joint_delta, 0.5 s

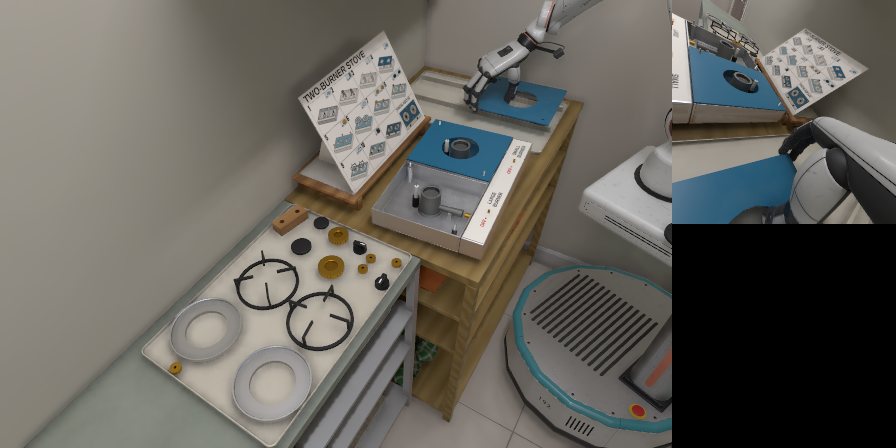R joints 14 28 104 39 62 -132, 629 24 61, 5 9 -100, 43 90 10, 90, tips 20 10 176, 35 121 178, 8 123 178, -14 61 80, -31 59 72. Torso joints 494. Base. Camera -246 1172 942, 61 -36 -71, -58 -81 -8

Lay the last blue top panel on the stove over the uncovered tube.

R419416550500463601485t502543494i497477498m501477496r500500500l501500500
